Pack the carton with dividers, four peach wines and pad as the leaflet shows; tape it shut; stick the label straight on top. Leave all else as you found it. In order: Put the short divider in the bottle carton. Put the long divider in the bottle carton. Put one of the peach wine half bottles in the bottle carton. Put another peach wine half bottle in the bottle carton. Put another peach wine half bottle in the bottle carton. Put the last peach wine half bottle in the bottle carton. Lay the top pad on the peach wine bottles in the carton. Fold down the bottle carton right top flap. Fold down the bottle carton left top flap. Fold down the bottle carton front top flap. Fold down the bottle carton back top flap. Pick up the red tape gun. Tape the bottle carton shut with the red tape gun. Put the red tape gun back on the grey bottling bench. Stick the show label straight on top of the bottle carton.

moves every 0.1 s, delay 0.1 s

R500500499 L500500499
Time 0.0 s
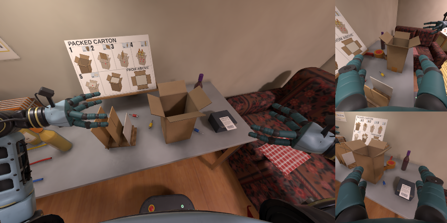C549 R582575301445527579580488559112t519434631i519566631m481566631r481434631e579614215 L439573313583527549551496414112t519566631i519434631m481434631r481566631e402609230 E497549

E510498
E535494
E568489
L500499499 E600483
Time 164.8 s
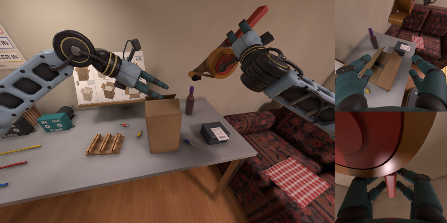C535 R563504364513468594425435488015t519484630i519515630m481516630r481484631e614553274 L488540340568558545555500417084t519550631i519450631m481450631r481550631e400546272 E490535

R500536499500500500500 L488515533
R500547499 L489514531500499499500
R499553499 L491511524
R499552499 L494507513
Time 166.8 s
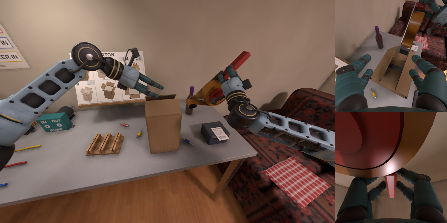C535 R564535364513468594425435488015t519484630i519515630m481516630r481484631e618560268 L484546353568557546556500417084t519550631i519450631m481450631r481550631e403550274 E490535

R498527499499499506500 L497527497500499500500t500488500i500512500m500512500r500488500
R498537499499499508500 L497531497t500497500i500502500m500502500r500499500
R498543500499500509500 L498530497t500492500i500514500m500514500r500487500
R498544500498500510500e497508506 L498527498t500496500i500505500m500505500r500496500
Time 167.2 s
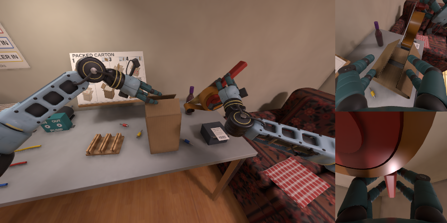C535 R563547364514470594430430488015t519484630i519515630m481516630r481484631e618563268 L483556352568557547557500418068t519542631i519458631m481457631r481543631e400555273 E490535

R496537499497500512500 L499525499i500506500m500507500r500494500
R493528498495501514500 L499522499t500497500i500504500m500505500r500495500
R489518498493503516500 L499516499500500501500t500500501i500499500m500499500r500499500
R488512498492503518500 Lt500501500
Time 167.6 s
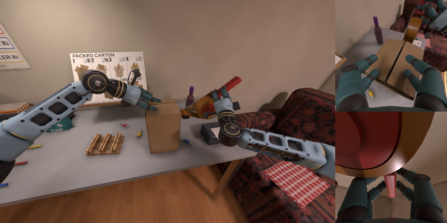C535 R562558364519477595441419492015t519483630i519515630m481516630r481484631e616565272 L483563353568557547557500418056t519537631i519464631m481464631r481537631e399558272 E490535

R488508498493503517500 Lt500501500
R490506498495502513500i500463475
R492503498497501509500i500466478r500538475 Lm500496501
Rt501529485i500469479m500465478
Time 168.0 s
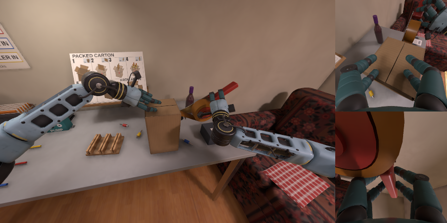C535 R559561364526486596454411499015t518480631i519511629m481515629r481483631e612567276 L482563352567558547557501418060t519538631i519462631m481463631r481537631e398558272 E490535

R493499498 Lr500502500
Rt501530485i500470480 Lm500497500
Lr500503500
R493497498 Lm500496500
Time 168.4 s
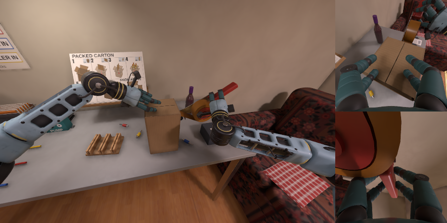C535 R559562364526487596454411500015t518480631i519511629m481515629r481483631e612567276 L482563352567558547557501418060t519538631i519462631m481463631r481537631e398558272 E490535

R493492498500500503500 Lr500503500
R492486498500500502500
R492480497500500501500 Lr500504500
R492477497i499470482
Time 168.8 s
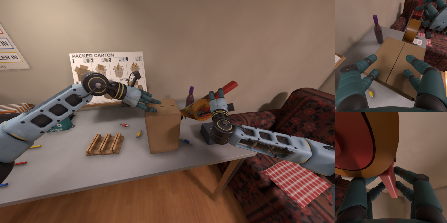C535 R559559364526486596452412500015t518479631i519511629m481515629r481483631e612567277 L482563352567557547557500418060t519538631i519462631m481463631r481537631e398558272 E490535

R493475497500499502500 Lr500504501
R493475497500499502500 Lm500495500
R493476497500499501500t501531484i499471482m499466479r499539474
R491475497501499499500
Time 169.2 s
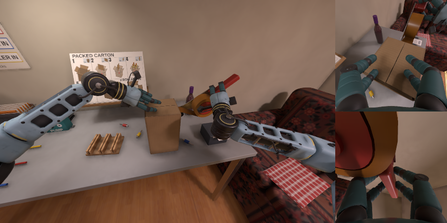C535 R558551364525485596449414500015t518479631i519511629m481515629r481483631e612565277 L482563352567557547557500418060t519538631i519462631m481462631r481538631e398558272 E490535

R487475497502499494500
R482473496504498488500e496494507
R479471495505497484500e495492507
R477470495506497481500
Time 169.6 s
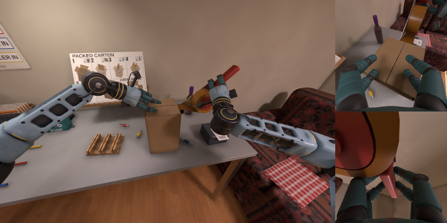C535 R554543363521478595437423496015t518479631i519511629m481515629r481483631e611563279 L482563353567557547557500418060t519538631i519462631m481462631r481538631e398558272 E490535

R477470495506497480500 Lm500496501
R478471495506497479500 Lr500504500
R479471495506497479500i499470482m499466480r499540473
R479471495506497478500
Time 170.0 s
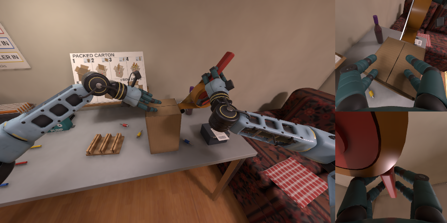C535 R547533362511467594419442489015t518481631i519512630m481515629r481483631e610561280 L483563353567557547557500418060t519538631i519462631m481462631r481538631e399558272 E490535

R475473495506497478500i499469481m499466480r499540473 Lm500497500
R469477494505498477500i499467479m499465479r499539473
R463481493505498477500
R460483492505499477500e486490515 Le501502501
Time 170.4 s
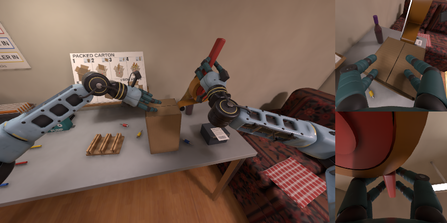C535 R537525360499460592407467484015t518482630i519514630m481515630r481484631e608559283 L483563353567557547557501418060t519538631i519462631m481462631r481538631e399558272 E490535

R458484491505499477500
R458484491504499477500
R457484491504499476500i499466478m499464478r499538474
R457485491504499477500
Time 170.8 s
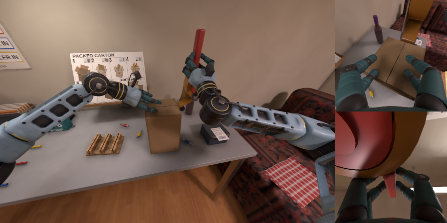C535 R523520358486458590402496483015t518482630i519514630m481516630r481484631e603555289 L483564353567557547557500418060t519538631i519462631m481462631r481538631e399559272 E490535

R454490491505500478500
R451496491504501479500e473486519
R449502490504502481500i499465478m499464478r499538474
R449505489504502483500 Lm500497499
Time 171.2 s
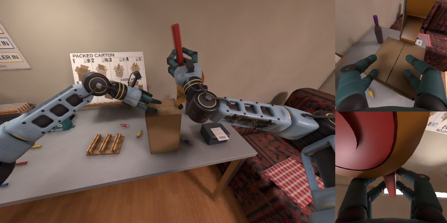C535 R506518355476459588404523485015t518483630i519514630m481516630r481485631e594551295 L483563353567557547557500418060t519538631i519462631m481462631r481538631e399559272 E490535

R457506491503502488500t501527486i499466478m499463477r499538474 Lm500498499
R467505493502501493500i499467479m499463477r499538474
R480503496i499468480m499463477r499538474 Lm500499500
hold
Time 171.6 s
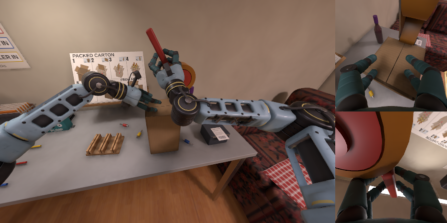C535 R494519353472459587408536488015t518481630i519513630m481516630r481484631e585549300 L483563353567557547557500418060t519538631i519462631m481460631r481538631e399559272 E490535

Ri499468480m499464477r499538474 Lm500501500
hold
Lm500502501
R499503499 L499502499t500494500i500506500m500506501r500496501
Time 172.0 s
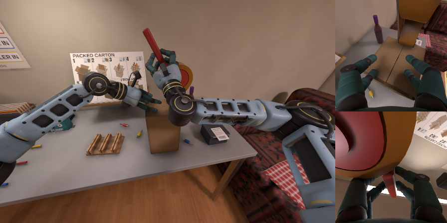C535 R493519353472459587408536488015t519481630i519513630m481516630r481484631e584549300 L483563353567557547557500418060t519538631i519462631m481460631r481539631e399559272 E490535

R493503498499500502500 L492501498t500488500i500512500m500512500r500488500
R486504497499500501500 L482498496t500488500i500512500m500512500
R478504496e477498508 L466494492t500488500i500512500m500512500r500488500
R472505495499500501500i499468480m499464477r499538474e472498509 L454488487500501500500t500495500i500505500m500512500r500488500
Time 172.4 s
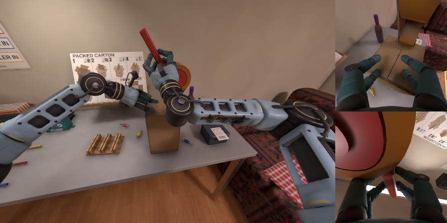C535 R489519352472459587408538488015t519481630i519513630m481516630r481484631e580548301 L478563352567557547557500418035t519525631i519474631m481471631r481529631e396559270 E490535

R470505494500500501500i499468480m499464477r499538474e470499509 L447480477t500495500i500506500m500505500r500494500
R471505494500500501500i499468480m499464477r499538474e470500508 L446476469500502500500m500505500r500494500
R472505494500500501500i499468480m499464477r499538474e470501507 L447473464500503500500t500496499i500505499m500504499r500495499
R472506494499500501500i499468480m499464477r499538474e469501506 L447473462t500492498i500511497m500511497r500489497
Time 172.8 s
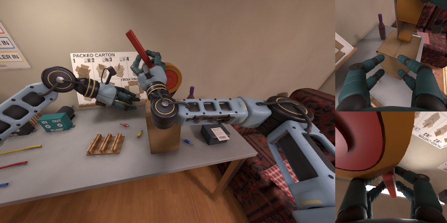C535 R479520350471459586409540489015t519481630i519513630m481516630r481484631e571547304 L460556343568557546556500417025t519520631i519479631m481479631r481522631e386558259 E490535

R472506495499501501500i499468481m499464478r499538474e469501505 L447473462499503500500t500499500i500501500m500501500r500499500
R472506495 L446474463t500502501
R472506495499500502500i499468481m499464477r499538474 L444475466t500504501
R472506494499500502500i499468481m499464477r499538474 L442476468500502501500
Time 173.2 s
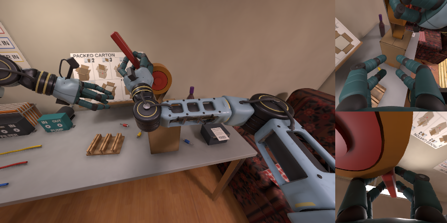C535 R469521349471459586410542490015t519481630i519513630m481516630r481485631e561546305 L441547330569557545554500416022t519519631i519482631m481481631r481519631e378557246 E490535

R472506495499500501500i499469481m499464477r499538474 L441477470
R471507495500500501500i499469481m499464477r499538474 L440477471i500499500
R468508494500499498500i499469481m499464477r499538474 L439479472499500500500
R464509493500499494500i499469481m499464477r499538474e469497496 L439480474e496492481
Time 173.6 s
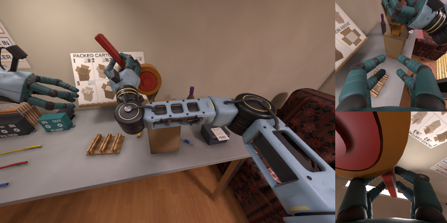C535 R458522347469460586412546490015t518481630i519512630m481516630r481485631e552546305 L420540320569557544554501416024t519520631i519480631m481480631r481520631e375555236 E490535

R464512493500498489500i499469482m499464478r499538474 L442482477499499500500
R466514493500498485500i499469482m499464478r499538474 L447483480
R469516494500497482500i499469481m499464478r499538474 L458487484
R472514494500497480500i499462476m499462476r499538474 L471490489
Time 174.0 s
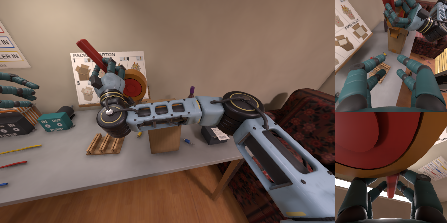C535 R446526344461466585422562489015t519488628i519519632m481518631r481487629e544543303 L401534313569557545554500416024t519520631i519480631m481480631r481520631e375553232 E490535

R477515494501497478500t499521490i499458473m499459473r499535477 L485494492
R483518494501497477500t499520490i499458474m499459473r499535478 L495496495
R488521496501497477500i499459474m499459473r499535477
R491522497501497477500
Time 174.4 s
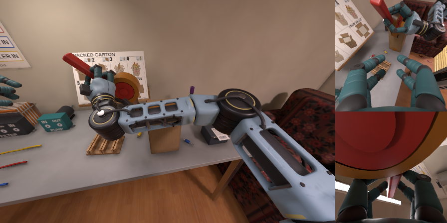C535 R438533343450476583441580487015t519488628i519519632m481518631r481487629e542541302 L396533312569557545554500416024t519520631i519480631m481480631r481520631e375552232 E490535

R492520498501497477500t500520490i499458474m499459473r499535478e500486496
R493517497501498476500e499484495
R493515497501498477500e499485495
R494516497500498478500i499458473m499459472r499534478e496488495
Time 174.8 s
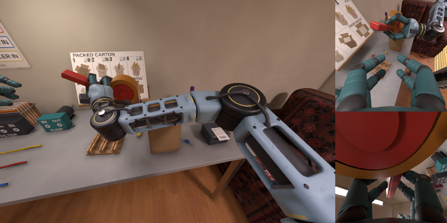C535 R434540342443490582465593487015t519489628i519520633m481518631r481487629e541537301 L396533312569557544554500416024t519520631i519480631m481480631r481520631e375552232 E490535

R495519498501499483500
R497522499501500487500
R498524499502500490500t500517491i499456471m499460473r499534478
R499525499502500491500
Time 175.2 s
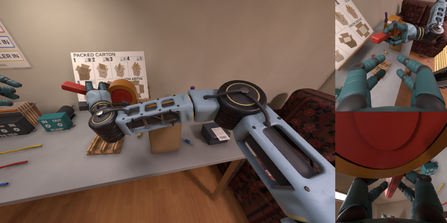C535 R431548342441498581479597487015t519490627i519521633m481518631r481487629e540536300 L397533312569557544554500416024t519520631i519480631m481480631r481520631e375552232 E490535

R499525499502501491500
R499525499502501491500
R498526499502501491500t499516492r499534479
R498525498502501491500
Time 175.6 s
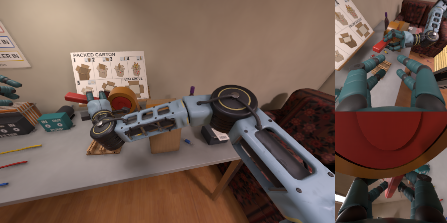C535 R429557341441501581486598489015t520490627i519521633m481518631r481487628e537539300 L397533312569557544554500416024t519520631i519480631m481480631r481520631e375552232 E490535

R499523499502501491500
R500519499502501492500
R502512499t500516493i499455470m499459472r499533480
hold
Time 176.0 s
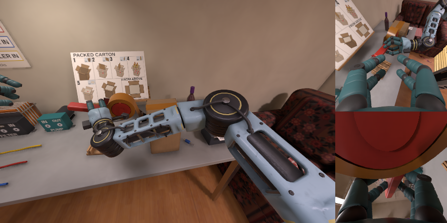C535 R428564341441503581493599491015t519490628i519521633m481518631r481487628e534542300 L397533312569557544554500416024t519520631i519480631m481480631r481520631e375552232 E490535

hold
R504499500
hold
hold
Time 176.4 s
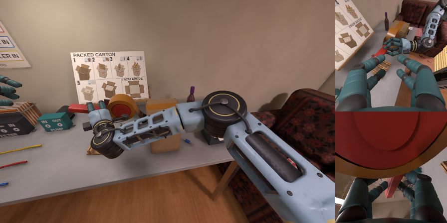C535 R428565341441503581493599491015t520490628i519521633m481518631r481487629e534542300 L397533312569557544554500416024t519520631i519480631m481480631r481520631e375552232 E490535

hold
Rt499515493i500455469m500459471r500533481
L503499499
L505498500
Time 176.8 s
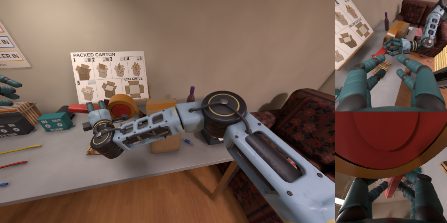C535 R428565341441503581493599491015t519490628i519521633m481518631r481487629e534542300 L397533312569557544554500416024t519520631i519480631m481480631r481520631e375552232 E490535

hold
L505498499
hold
Rt500515494i500455468m500458470r500532482
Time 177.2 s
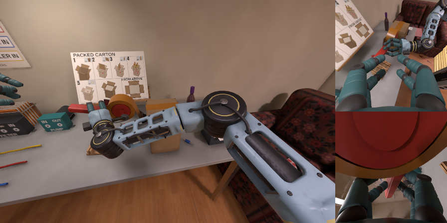C535 R428565341441503581493599491015t519490628i519521633m481518631r481487629e534542300 L398533312569557544554500416024t519520631i519480631m481480631r481520631e375552232 E490535

hold
hold
R506494500500501501500 L506494501499500498500
R508489500500501506500 L512488503498502496500
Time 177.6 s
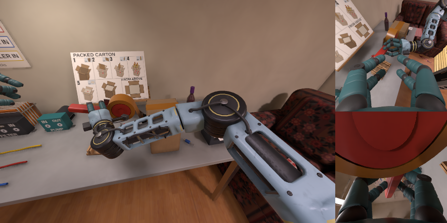C535 R428565341441503581492599491015t520489628i519520633m481518631r481487629e534542300 L398532312569557544554499416024t519520631i519480631m481480631r481520631e375552233 E490535

R511483501500501513500 L523477507496504492500
R512478501499502518500e506503503 L532468511494505488500
R513475502499502521500t499515493i500455467m500457468r500532482 L539459513492506484500
R512473501499502522500 L543454513490506482500
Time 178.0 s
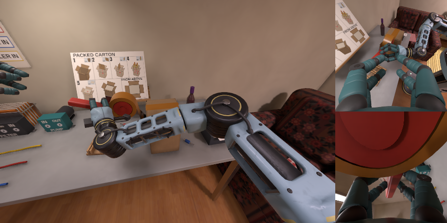C535 R431558341443493582472596489015t519488629i519519632m481517631r481486629e536544301 L406523315578551537549487414024t519520631i519480631m481480631r481520631e378549242 E490535

R516473502499501522500 L545452511489505481500
R521472503498501522500t499519491m500460470r500535480 L545452509488502481500
R528470504497500523500 L541456502488497482500
R533469504497500523500 L534461495487491485500
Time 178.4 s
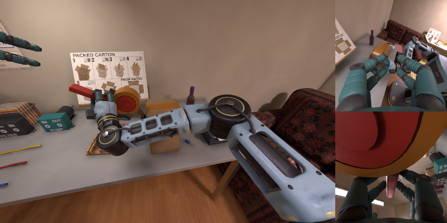C535 R437549342448480583447584487015t519486630i519517631m481516630r481484630e541546303 L421507319589537528541465416024t519520631i519480631m481480631r481520631e385542253 E490535

R536469504496500523500 L522472486488486490500
R536469504496500522500e527502505 L511484479489482494500
R531473504497500519500e522499503 L500496474490480499500
R524479504498500515500e516500502 L492505472491479503500
